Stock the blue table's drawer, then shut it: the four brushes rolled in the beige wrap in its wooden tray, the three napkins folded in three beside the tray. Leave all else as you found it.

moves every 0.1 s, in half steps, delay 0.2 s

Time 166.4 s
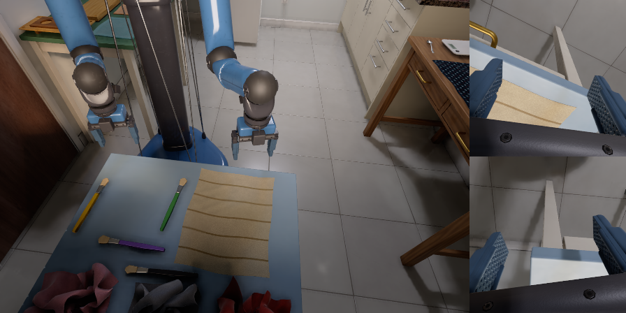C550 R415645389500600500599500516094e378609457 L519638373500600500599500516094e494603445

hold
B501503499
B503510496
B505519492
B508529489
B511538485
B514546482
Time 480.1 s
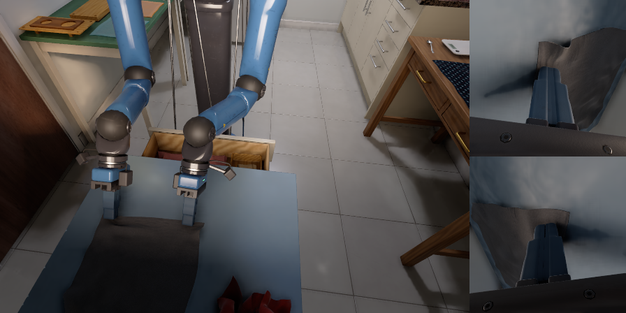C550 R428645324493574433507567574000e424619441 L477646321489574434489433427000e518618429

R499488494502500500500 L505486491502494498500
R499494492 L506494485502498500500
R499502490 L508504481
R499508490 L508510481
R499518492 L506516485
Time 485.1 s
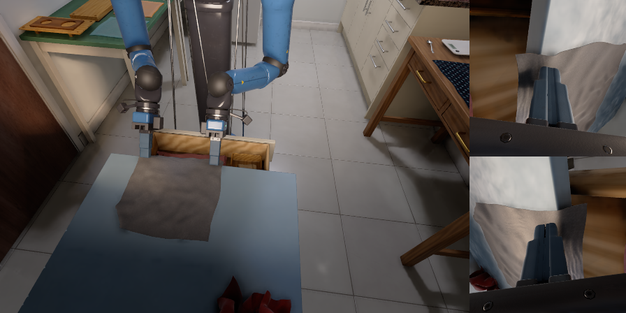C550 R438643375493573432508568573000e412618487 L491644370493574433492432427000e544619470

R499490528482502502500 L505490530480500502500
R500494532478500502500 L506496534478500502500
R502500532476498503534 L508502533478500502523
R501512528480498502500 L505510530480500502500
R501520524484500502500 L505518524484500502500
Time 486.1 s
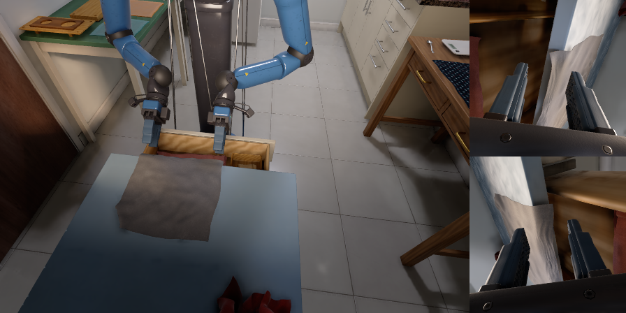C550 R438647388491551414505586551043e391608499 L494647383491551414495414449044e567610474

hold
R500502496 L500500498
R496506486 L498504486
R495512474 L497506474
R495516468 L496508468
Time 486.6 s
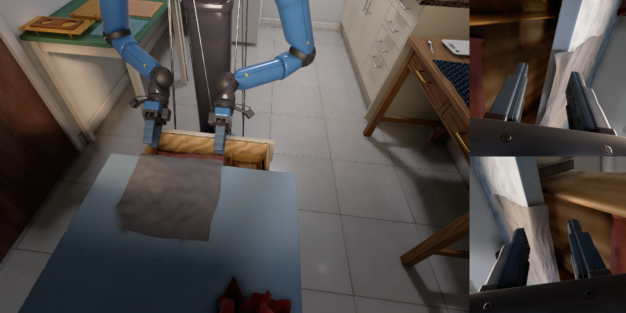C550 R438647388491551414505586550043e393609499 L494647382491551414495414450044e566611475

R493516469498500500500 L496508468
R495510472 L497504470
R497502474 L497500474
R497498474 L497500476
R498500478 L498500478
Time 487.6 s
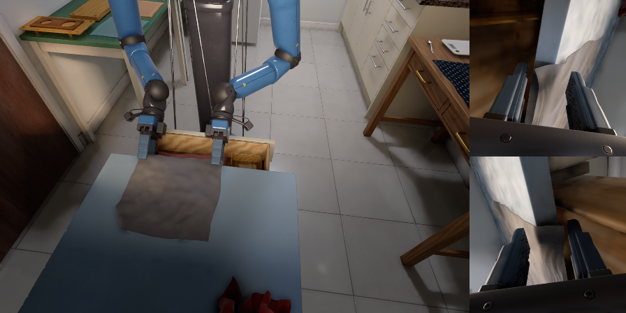C550 R437651376491550414505587550043e404613497 L492649370491551414495414450044e555614476

R501496506500500500494 L501498506500500500494
R500496504 L500498504
R500496504500500500494 L500498504500500500494
R500496504
R500496504500500500494 L500498502500500500494
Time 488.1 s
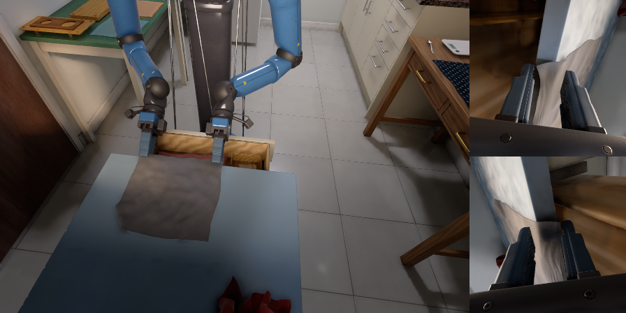C550 R437649378491550414505587550026e402612498 L493648372491551414495414450026e557614476

R500496504 L500498502
R500496504500500500494 L500498502500500500494
hold
R500496502500500500496 L500498502500500500496
R500496502
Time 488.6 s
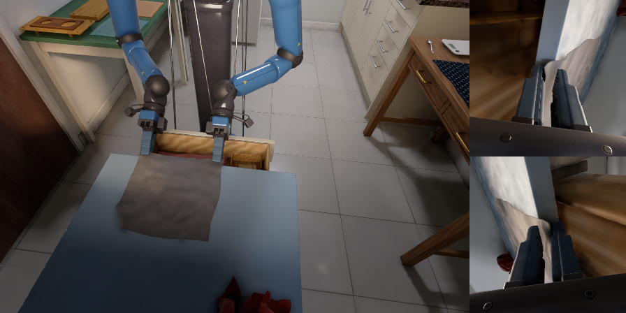C550 R437648379491550414505587550014e401612498 L493648372491551414495414450014e557614476

R500496502500500500497 L500498500500500500497
hold
R500502500502500500497 L500500500500500500497
R500502500 L500500500
hold
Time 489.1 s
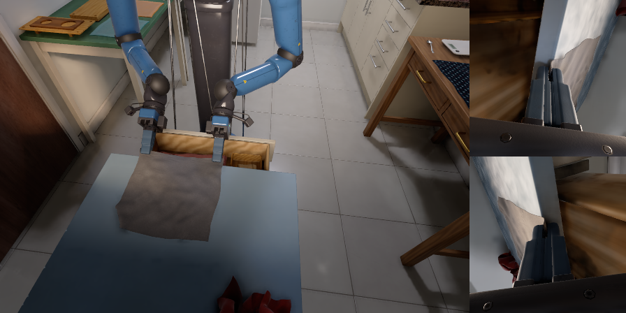C550 R437647379491549413506587549002e401612498 L493647373491550414495414450002e557613476

L500500500500500500504
hold
R498506502502500502504
hold
hold
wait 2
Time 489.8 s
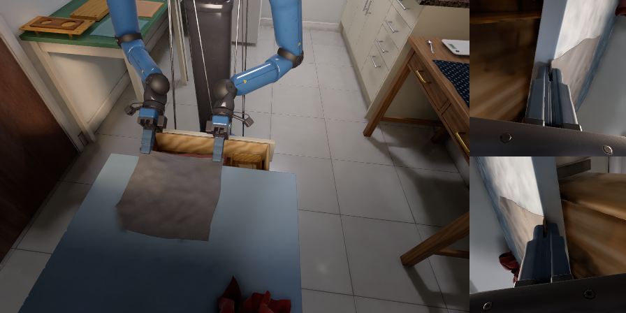C550 R437647379491549413505587549002e401612498 L493647373491550414495414450002e557613476

hold
R500504502 L500498500
R500494502e500490498 L500488500e500490500
R498480500e500476498 L500476500e500474500
R500466500e500462500 L500464500e500462500
R500454500e500458500 L500454500e500458500
R500448500e500458500 L500446500e500458500
R500454500e500460500 L500452500e500460500
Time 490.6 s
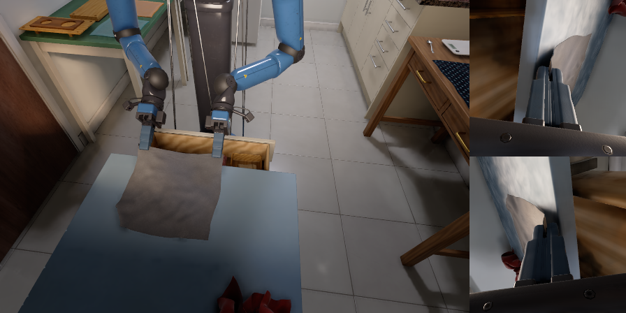C550 R437639379491550414505586550002e401605498 L493639373491550414495414450002e557606477

R500458500e498460500 L500460500e500460500
R500460500e500460500 L500462500e500460500
R500460500e500460500 L500460500e500460500
R500460500e500460500 L500460500e500460500
R500460500e500460500 L500460500e500460500
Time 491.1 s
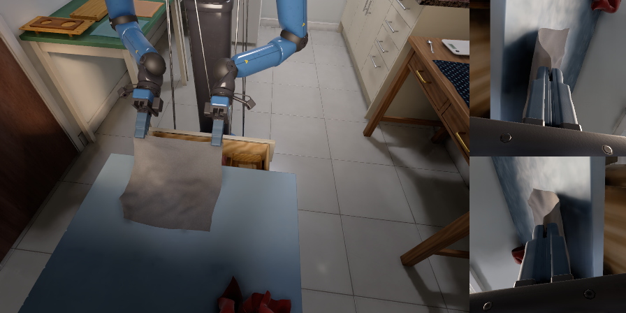C550 R437627379491550414505586550002e401594498 L493627373491550414495414450002e557595477

R500460500e500460500 L500462500e500460500
R500460500e500460500 L500460500e500460500
R500462500e500460500 L500460500e500460500
R500460500e500460500 L500460500e500460500
R500462500e500460500 L502462500e500460500
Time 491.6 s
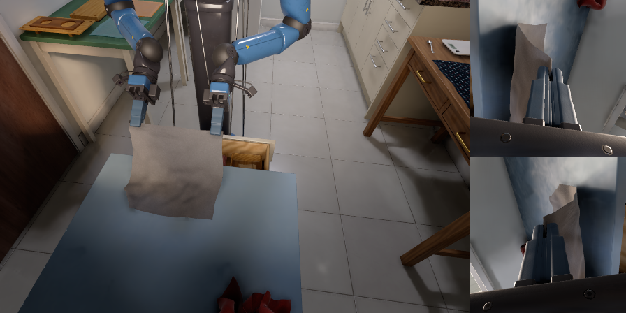C550 R437616379491550414505586550002e401582498 L493616373491550414495414450002e557584476

R500468500e500460498 L502470500e500460500
R500480500e500468498 L500482500e500468500
hold
hold
hold
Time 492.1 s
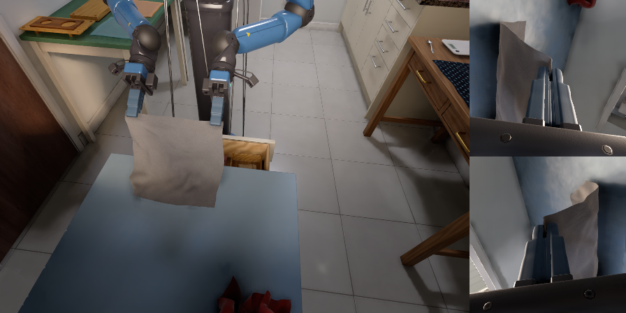C550 R437610379491550414505586550002e401574498 L493610373491550414495414450002e557575477

hold
L500498500
R500496502502500500500 L500494502502500500500
R501486508510502499500 L501486510510500499500
R502478516518502498500 L504478518518500498500
R502474518520500498500 L502476520520500498500
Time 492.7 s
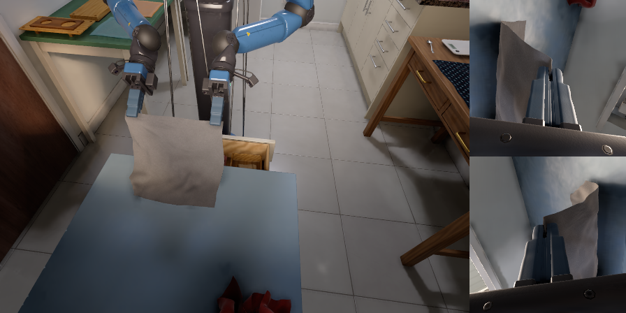C550 R437609380491552415505586551002e401574498 L493609373491552415495414448002e557576477

R502474518522500498500 L502476520522500498500
R502474518522500498500 L502474520522500498500
R502476518522500498500 L502474518520500498500
R502476518522500498500 L502476518522500498500
R502474518522500498500 L502476520524500497500
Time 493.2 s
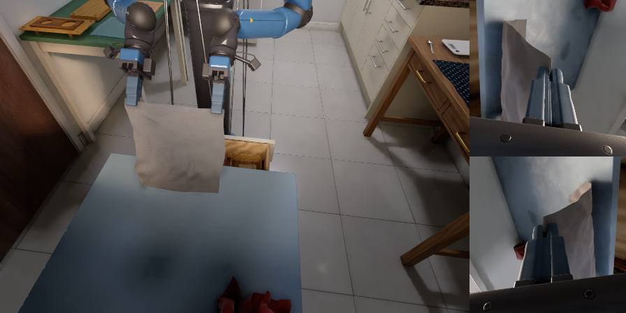C550 R437602385492567427507574567002e404575496 L493602379492567427493426433002e555577476

R502474518522500498500 L500474520524500497500
R502476520524500497500 L502474520522500498500
R502476520524500497500 L502474520522500498500
R502478518520500498500 L502478518520500498500
R501486510 L501488510512500499500
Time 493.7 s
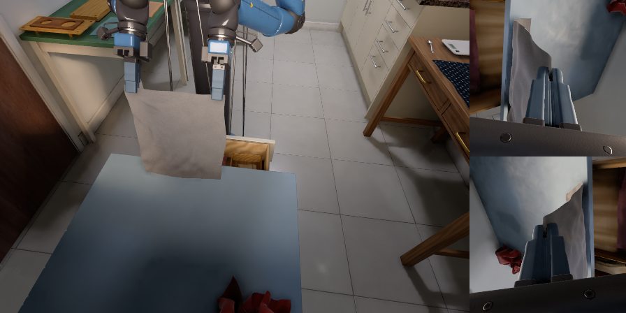C550 R438595390494582443509558581002e410579489 L494595384493581442491442419002e547580470

R500496502504500500500
R500500500
hold
hold
hold
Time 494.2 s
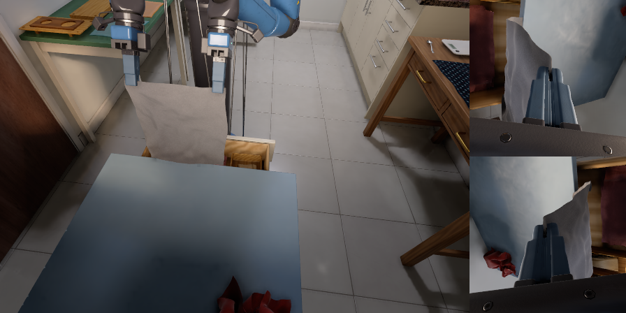C550 R438593392495586449509552585002e411580486 L494593386494585448491448415002e545581468

hold
hold
hold
hold
hold
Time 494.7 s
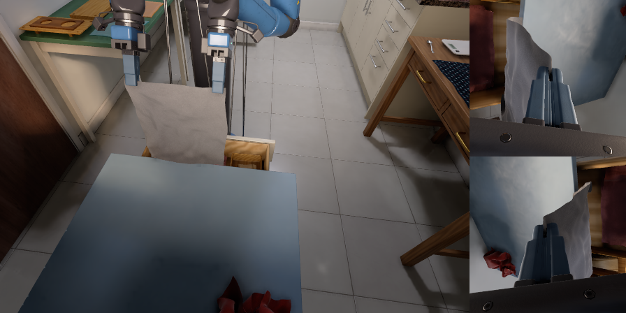C550 R438593392495586449509552585002e411580486 L494593386494585448491448415002e545581468

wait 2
R499516494502500502500 L499516494504500500500
R499532488504500502500 L499532488
R498536484504500500500 L498538484504498498500
R498536484504500500500 L498538482506498497500
R498536480504500500500 L498536480
R497534476504500500500 L498534478502500500500
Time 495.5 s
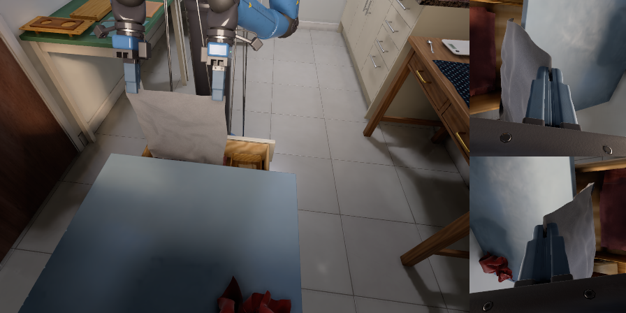C550 R438601389494587451509549587002e413580486 L494601383496587452491451413002e543581468

R497532474 L497532474502500500500
R497530472502500500500 L497530472
R497526470500500500500 L497526470
R496524468498500500500 L496524468
R497522468496500500500 L498520466498500500500
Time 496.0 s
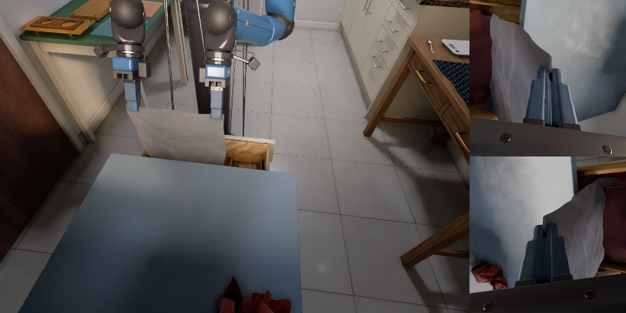C550 R437610381495588453509547588002e416582481 L493610375496588453491453412002e539582465

R496520466 L498520466496500500500
R496518466498500500500 L496518468496500500500
R498518468496500500500 L496518468496500500500
R498518468494500501500 L496518466496500500500
R496518468494500501500 L496518466494500501500
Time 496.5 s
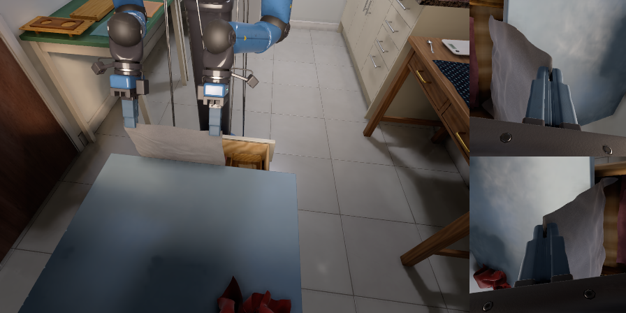C550 R436615373494587451509549586002e419583476 L492615367496587451491451413002e535583461

R494518466494500501500 L496518468494500501500
R496516466494500501500 L496516468494500501500
R496516468496500500500 L496516466494500501500
R496516466494500501500 L496516466494500501500
R496518466494500501500 L496516466494500501500
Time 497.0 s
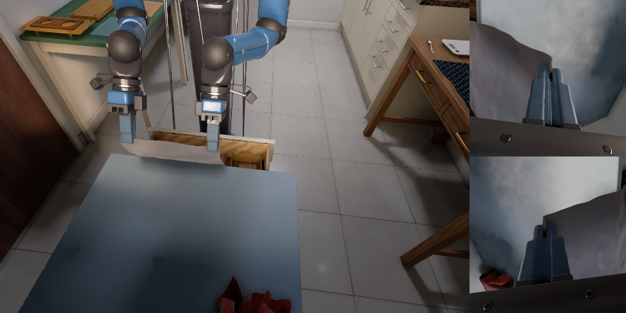C550 R435620364494584446509554584002e420583471 L491620358495584446491446416002e533583457

R496518466494500501500 L496518464494500501500
R496518462492500501500 L498520462492500501500
R495520458490500501500 L496520460490500501500
R495520456490500501500 L495520458490500501500
R495520456490500501500 L495520456490500501500
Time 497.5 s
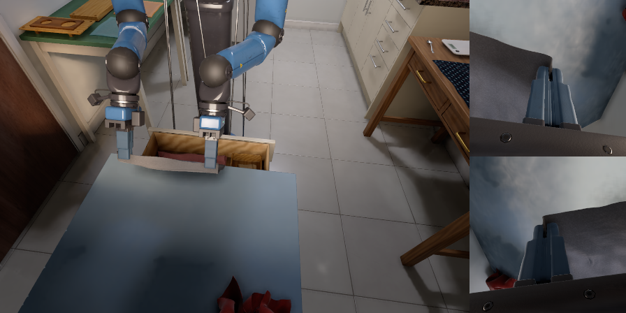C550 R434626353493581441508559580002e422584465 L490625347495581441492441420002e530584452

R497520458488500501500 L495520456488500501500
R496520460488500501500 L495520458488500501500
R496518462492500501500 L496518464492500501500
R496516466494500501500 L496516468494500501500
R497514470 L496514468
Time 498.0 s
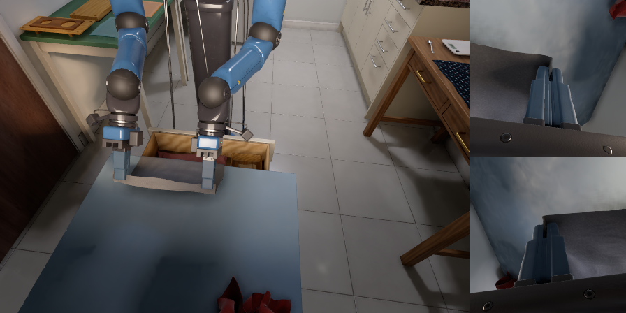C550 R433631342492574434508567574002e423584458 L489631336494574434492433426002e527584446

R497514472496500500500 L499514470496500500500
R497514470494500501500 L497512470494500501500
R497514470494500501500 L497514470494500501500
R497512470496500500500 L497512470496500500500
R497512470496500500500 L497512472496500500500
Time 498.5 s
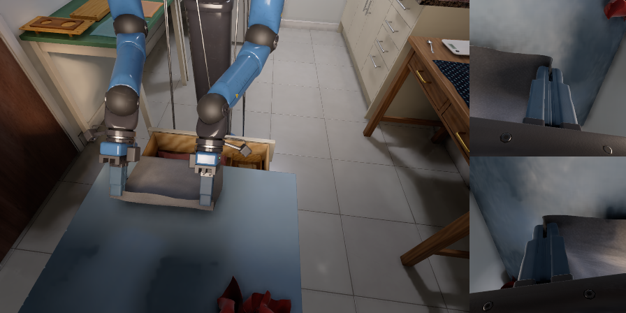C550 R432636333492571430507570571002e424583451 L488636327493571430493430429002e524583439

R498506482 L498506482
hold
R500500502 L500498500
R500500502
hold
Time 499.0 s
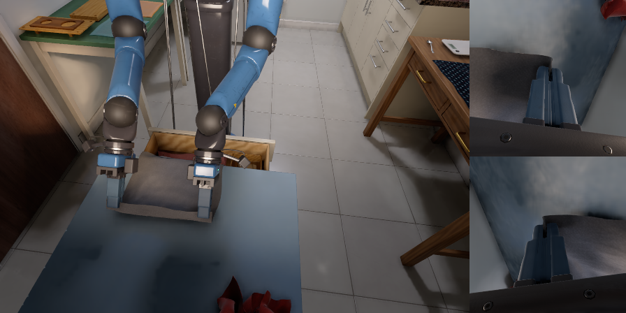C550 R431638328492570429507572569002e424582448 L487638322493570429493428430002e523582436

hold
hold
hold
R501502510494500499500 L501502510494502501500
R502506520492500499500 L502506520490502503500
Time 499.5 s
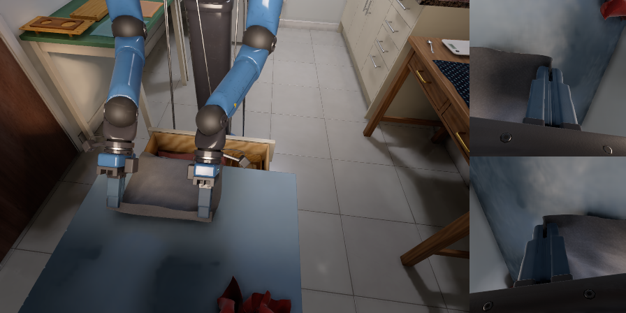C550 R431638328492570429507572569002e424582448 L487638322493570429493428431002e523582436

R503506530492500501500 L503504530492500503500
R504500532494500501500 L504502534494500501500
R504500536494500501500 L504500536
R504500536494500501500 L504500536496500500500
R504500536496500500500 L504500536494500501500
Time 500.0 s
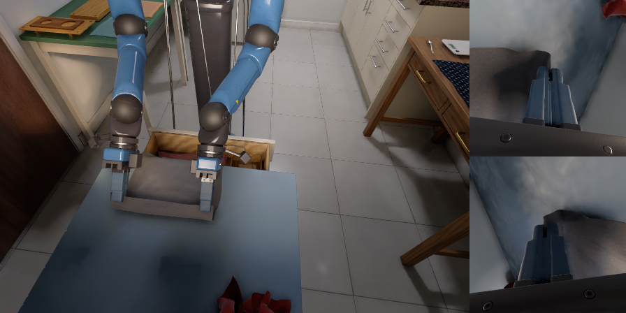C550 R432639334492565425507576565002e423583457 L488639329492565425493424435002e526583445

R504500538496500500500 L504502538494500501500
R504504538494500501500 L504504538496500500500
R504506538 L504504538496500500500
R504506538 L504506538
R504506536498500500500 L504508536
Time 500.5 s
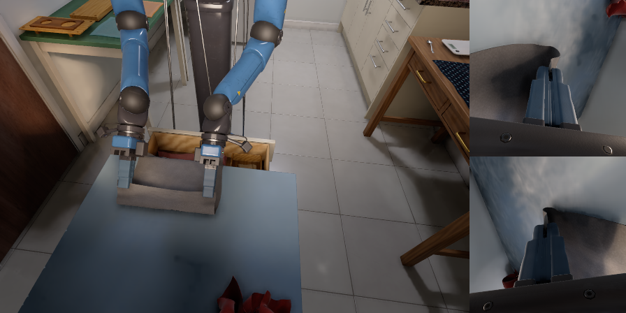C550 R433640346491562422507579561002e421584467 L489639340492562422494421438002e531584454

R504510534 L504510534
R503508530 L501508530
R502504518 L500504518
L501500506
hold
